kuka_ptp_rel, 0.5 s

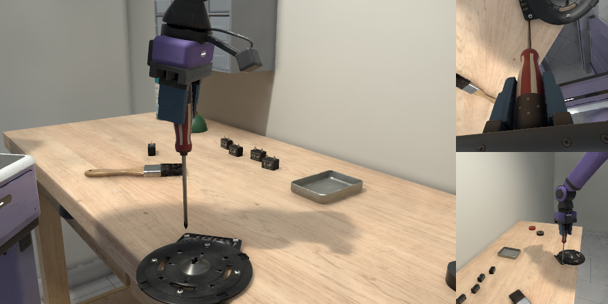R joints -17 22 1 118 6 47 25, 687 100 207, -15 4 -99, -20 -98 -1, 27. Camera 836 -495 331, -12 95 -29, 99 13 1

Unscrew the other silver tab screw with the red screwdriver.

PTP_REL {A1 -6.90, A2 -1.84, A3 -9.33, A4 3.45, A5 12.76, A6 -7.74, A7 44.00}
GRIP(17.6)
